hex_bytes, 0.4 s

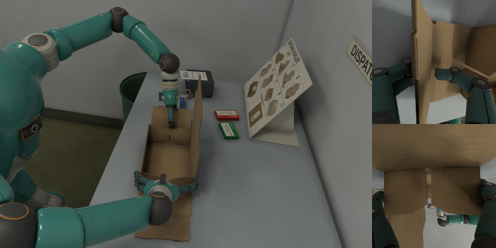R 20 697 682, 7 50 86, -100 2 7, 126, tips 0 -91 135, 12 79 143, -12 82 141. L 32 722 981, 13 95 -30, -1 -30 -95, 9, tips 0 10 123, 12 -16 126, -12 -16 126. Base. Camera 1537, 7 58 81, 99 -12 0

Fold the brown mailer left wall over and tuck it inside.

8008008008008008000008007AB7DD8008387F08008347E78058197D38B381C81DFFF8007A47EF80085B7F58008567F1800800800
